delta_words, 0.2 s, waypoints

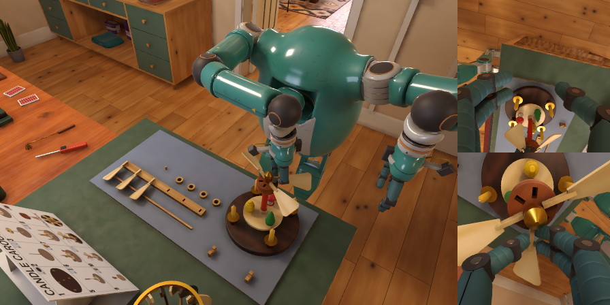R 143 615 546, 9 99 9, -10 -8 99, 3, tips 0 -12 145, 12 7 146, -12 9 147. L 358 544 426, 0 100 0, -43 0 -90, 50, tips 0 34 145, 12 -33 147, -12 -33 147. Base. Camera 850, 0 69 72, 100 0 0

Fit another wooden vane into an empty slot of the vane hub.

R up 2 near 2 tipaway 0 open 4t500497500i500503500m500503500 L up 1 away 1 open 1t500499500i500499500m500499500 B500500500
